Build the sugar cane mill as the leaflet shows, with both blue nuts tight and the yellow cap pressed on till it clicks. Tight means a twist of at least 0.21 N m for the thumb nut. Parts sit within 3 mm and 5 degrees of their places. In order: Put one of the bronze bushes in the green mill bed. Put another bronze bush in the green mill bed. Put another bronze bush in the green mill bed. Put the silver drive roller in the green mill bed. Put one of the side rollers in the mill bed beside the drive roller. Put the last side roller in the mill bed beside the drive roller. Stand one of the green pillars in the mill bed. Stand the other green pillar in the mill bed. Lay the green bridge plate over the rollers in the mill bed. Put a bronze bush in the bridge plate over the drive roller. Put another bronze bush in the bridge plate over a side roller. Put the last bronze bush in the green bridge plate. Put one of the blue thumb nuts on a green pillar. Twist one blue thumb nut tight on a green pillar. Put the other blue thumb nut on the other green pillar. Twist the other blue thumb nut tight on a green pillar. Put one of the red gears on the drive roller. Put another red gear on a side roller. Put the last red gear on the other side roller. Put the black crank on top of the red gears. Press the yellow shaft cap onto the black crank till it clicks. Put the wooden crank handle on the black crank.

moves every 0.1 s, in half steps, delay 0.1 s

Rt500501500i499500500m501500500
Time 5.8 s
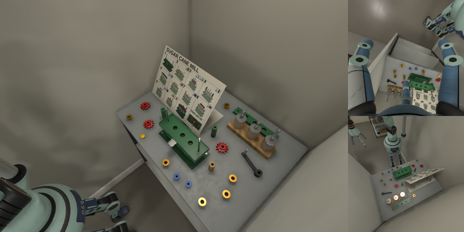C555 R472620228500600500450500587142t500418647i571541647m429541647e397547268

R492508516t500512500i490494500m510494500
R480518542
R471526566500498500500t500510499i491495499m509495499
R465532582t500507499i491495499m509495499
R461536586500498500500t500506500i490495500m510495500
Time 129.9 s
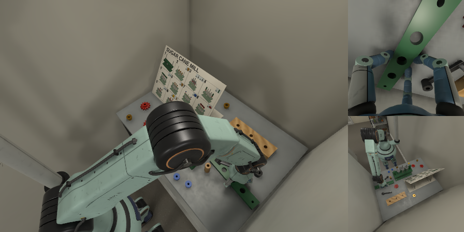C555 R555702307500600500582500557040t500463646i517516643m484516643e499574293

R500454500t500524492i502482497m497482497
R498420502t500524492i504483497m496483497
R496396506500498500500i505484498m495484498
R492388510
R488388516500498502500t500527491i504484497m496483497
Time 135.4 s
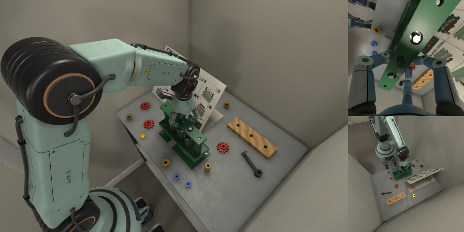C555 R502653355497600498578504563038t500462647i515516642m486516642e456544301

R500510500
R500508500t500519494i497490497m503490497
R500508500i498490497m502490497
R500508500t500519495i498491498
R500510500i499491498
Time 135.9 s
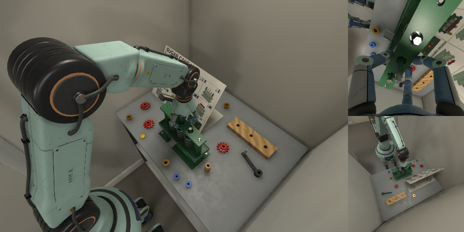C555 R503656355497600498578504563039t500462647i515516642m485516643e457545302

R500498500
hold
R500498500
hold
hold
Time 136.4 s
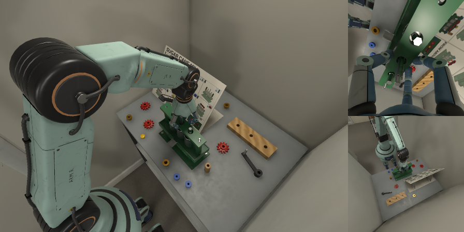C555 R503657355497600498578504563039t500462647i515516642m485516643e457545303

hold
R500496500t500519494i498490498m503489497
R500484500
R498470500
R498462500
R500464500
R502478500
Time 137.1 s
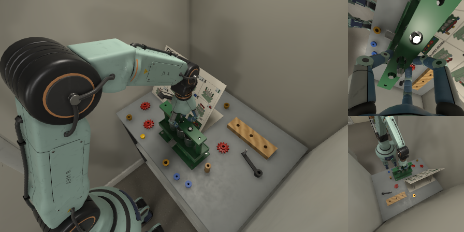C555 R502653355497600498578503563039t500462647i515516642m485516642e456544301

R500492498500500500500
Ri498490498m501489498
R500498500
hold
hold
Ri499492498m502492498
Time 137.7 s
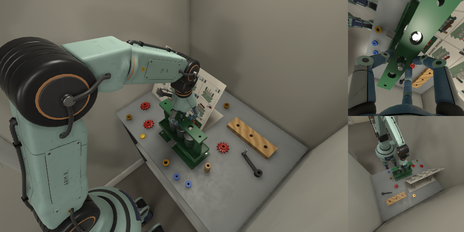C555 R503649355497600498578503563039t500462647i515516643m485516643e455543300

R498502500498500498500t500518495
R498506502496500496500m501492498
R500504502
R500502500
R498502500
hold
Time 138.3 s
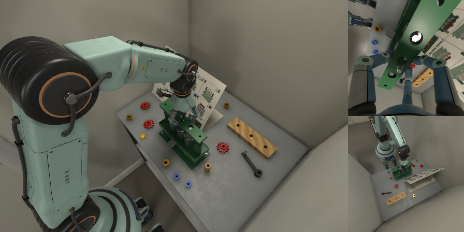C555 R502651355499600496578503563039t500462647i515516643m485516643e455544301

R498500498
R500500498
R502500498
R502500500
R500502500
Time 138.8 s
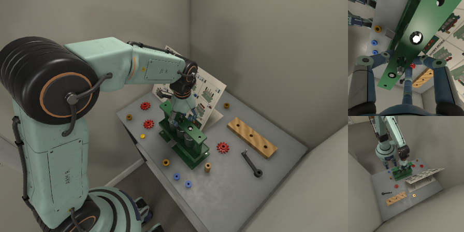C555 R502652355499600496578503563039t500462647i515516643m485516643e455544301

R498506500
R498508500
R500508500
R500508500
R500508500
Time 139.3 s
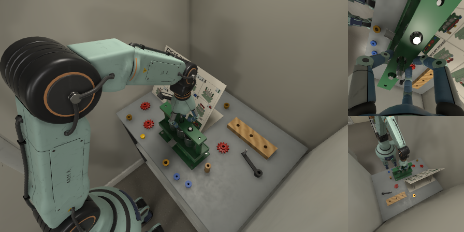C555 R502654355499600496578503563039t500462647i515516643m485516643e456544302

R500508500
R500510500
R500510500
R500508500
R500508500
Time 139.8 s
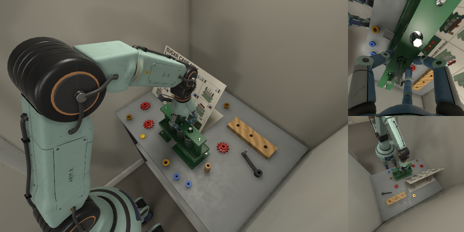C555 R502657355499600496578503563039t500462647i515516643m485516643e457545303

R500506498
hold
R500498500
hold
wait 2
R500500500t500514496i498495498m502495498
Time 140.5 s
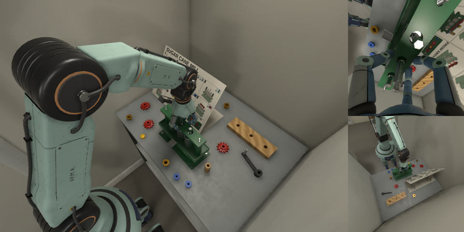C555 R502659355499600496578503563039t500462647i515516643m485516643e457546304

Rt500505499i500498500m500498500
Rt500499500i501500500m499500500
Rt500497500i503501500m497501500
Rt500495500i505502500m495502500
Rt500489500i520508503m480507503
Rt500492499i521505503m479505503
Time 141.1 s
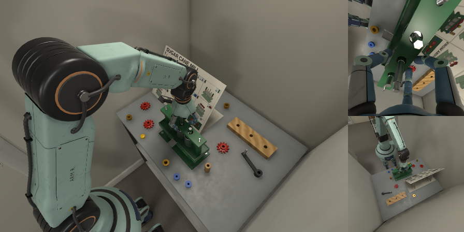C555 R502659355499600496578503563048t500457647i519519643m481519643e458546304

Rt500500499
Ri507500501m493500501
Ri503500501m497500501
R500496500
R500474500
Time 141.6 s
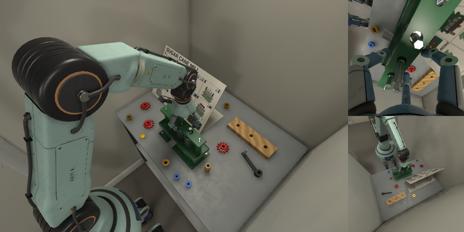C555 R502659355499600496578503563074t500454646i538523646m462523646e458546304

R498452498t500506500i495496500m505497500
R492442492500498500500t500512500i490493500m510494500
R484444484t500512500i490494500m510494500
R468456464500496502500t500502500i497498500m503498500
R451472445502496502500t500510497i487493496m513492496
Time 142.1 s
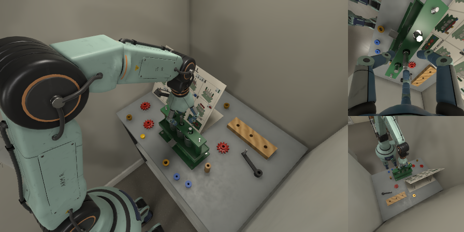C555 R500646352499600497577503563053t500466646i530517647m470518647e453542298

R443508433502496500500t500504499i495497499m505497499
R441542431500496500500t500512497i486492495m514491495
R443566435500494500500t500500501i499500501m501499501
R449576441502494500500t500497502i505503502m495503502
R457586448502494500500
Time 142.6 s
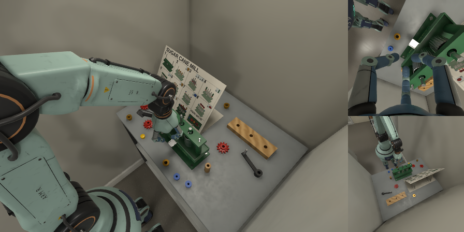C555 R485655335500600498574501567032t500473645i520512644m480511644e443536286

R466594460
R476602474500496500500
R486604486502494500500
R494588492
R498564496
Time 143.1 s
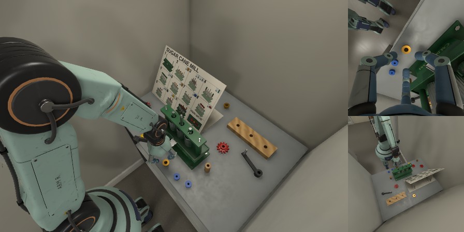C555 R477682327499600500571501571045t500470647i526515646m474515646e451540296

R498536498500498500500
hold
hold
hold
hold
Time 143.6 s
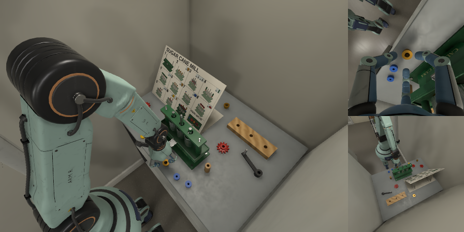C555 R477688326499600500570501571045t500470647i526515646m474515646e457545302

hold
R502500502
hold
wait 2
R506520500
R512542502502502498500
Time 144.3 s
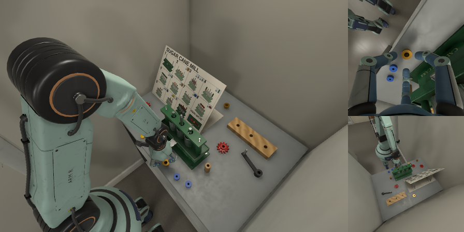C555 R478688327500600500570500571045t500470647i526515646m474515646e457545302

R510550502
R504544502
R500526500
hold
R500500498
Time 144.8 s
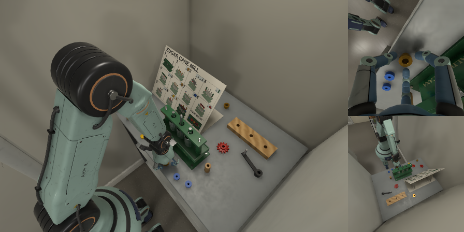C555 R479699327500600500571500571045t500470647i526515646m474515646e465552310

Rt500506500i496497500m504497500
Rt500512500i491494500m509494500
Rt500512500i490494500m510494500
Rt500505500i495497500m505497500
Ri499499499m501500499
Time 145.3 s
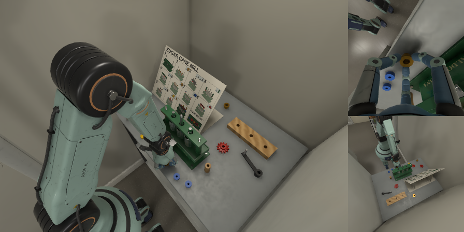C555 R479698327500600501571499571028t500480647i520511647m480511647e465552310

Rt500508496i490495495m509495495
Rt500515492i482490490m518490490
Rt500519490i477487486m522487487
Rt500517491i478486487
hold
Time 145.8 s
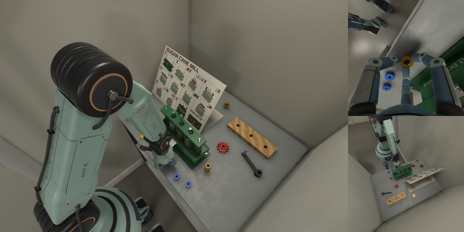C555 R479699327500600501571499571025t500482646i518511646m481511646e465552310

hold
R500472500
R500440502
R500416502
R502404504
R506398508
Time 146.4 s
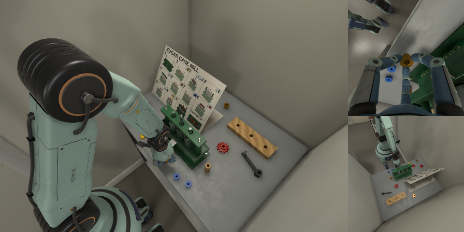C555 R479687327501600501571499571025t500481646i518511646m481510646e457545301

R508398512
R514402522498502502500
R522404532
R528410540500500502500
R534414546
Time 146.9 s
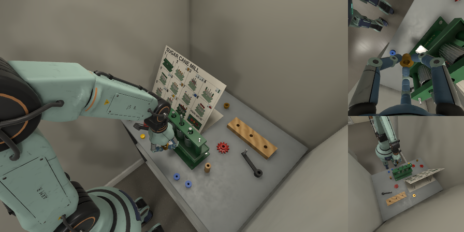C555 R483660332500600500571500570025t500481646i518511646m481510646e443536286

R537416550
R539418550
R541418552i479486488m522488488
R543424552500502502500
R538448546
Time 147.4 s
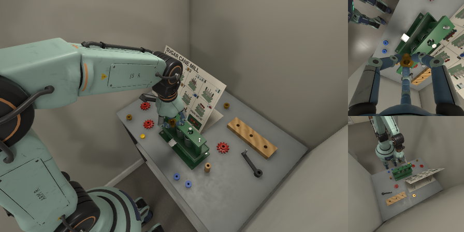C555 R492636345500600501571500570025t500481646i518511646m481511646e442536285

R534474540
R522504526
R510524512
R502520502
hold
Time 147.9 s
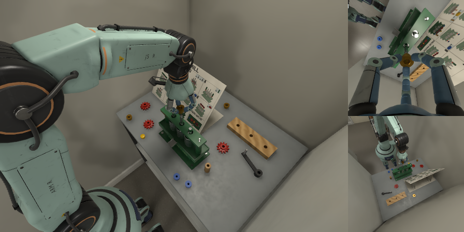C555 R500632353499600500572501570025t500481646i519511646m482511646e448538292

hold
hold
R500502500
R500506500
R502508498
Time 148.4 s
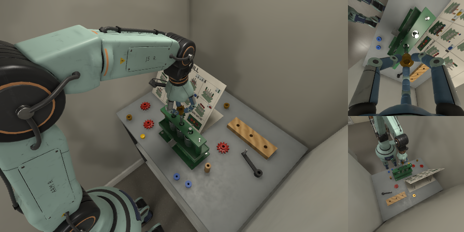C555 R500633353499600501572500570025t500481646i519511646m482511646e448538292

R502510498
R502510498502500500500
R500510500
R500510500
R500510500
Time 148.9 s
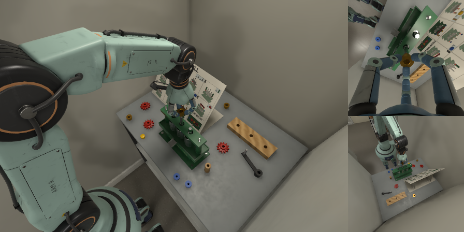C555 R500635353499600502572500570025t500481646i519511646m482511646e448539292

R500510500
R500510500
R500510500
R500510500
R500510500t500516492i477487487
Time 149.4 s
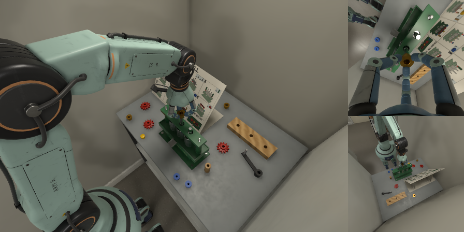C555 R500639353499600501572500570025t500481646i519511646m482511646e449539293

R500510500
R500510500
R500510500
R500512500
R500512500
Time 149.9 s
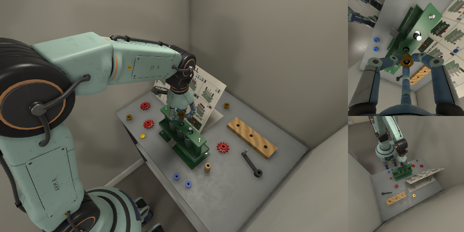C555 R500641353499600502572500570025t500481646i519511646m482511646e450539294

R500510500
R500510500
R500510500
R500510500
R500510500
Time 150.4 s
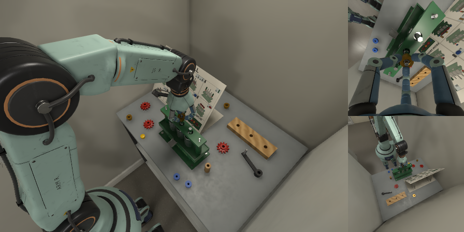C555 R500645353499600501572500570025t500481646i519511646m482511646e451540295

R500510500
R500510500
R498510500
R498510500
R500510500
